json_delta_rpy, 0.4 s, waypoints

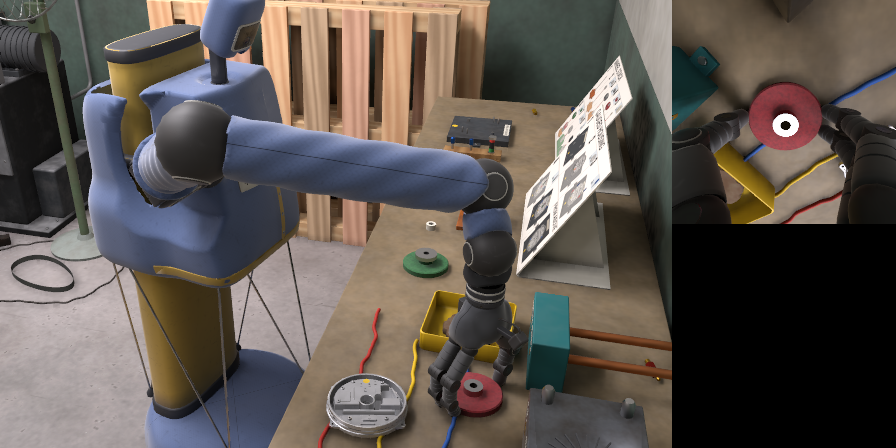R 841 -397 21, 0 -1 -100, -47 -88 1, 94, tips 0 -58 177, 15 58 178, -15 59 178. Base. Camera 1079 -1311 820, -42 77 -47, 88 48 -1

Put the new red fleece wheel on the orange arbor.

{"arm": {"position": {"x": 0.7, "y": -0.1, "z": 4.0}, "rotation": {"roll": 0.2, "pitch": -0.1, "yaw": 0.0}, "grip": 0.50, "thumb": {"thumb_x": 0.0, "thumb_y": 17.1, "thumb_z": -1.0}, "index": {"index_x": 0.0, "index_y": -15.3, "index_z": 0.0}, "middle": {"middle_x": 0.0, "middle_y": -15.1, "middle_z": 0.0}}, "base": {"forward": 0.0, "left": 0.1, "turn_left": 0.0}}
